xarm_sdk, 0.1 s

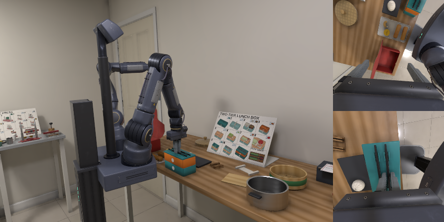R 315 -125 120, 0 0 -100, -99 -11 0, 12. L 355 239 382, 0 0 -100, -93 -36 0, 110. Base. Camera -331 -1223 559, 47 87 -16, 88 -48 -5
right.set_servo_cartesian([315.2, -125.2, 120.0, 180.0, 0.1, -83.9])
right.set_gripper_position(92)
left.set_servo_cartesian([355.3, 238.6, 382.3, 180.0, 0.1, -68.9])
left.set_gripper_position(850)
base.move(0.0, 0.0, 0.0)

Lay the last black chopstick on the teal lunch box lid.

right.set_servo_cartesian([315.1, -125.2, 120.7, 180.0, 0.1, -84.0])
right.set_gripper_position(166)
left.set_servo_cartesian([355.4, 238.7, 382.3, 180.0, 0.2, -68.9])
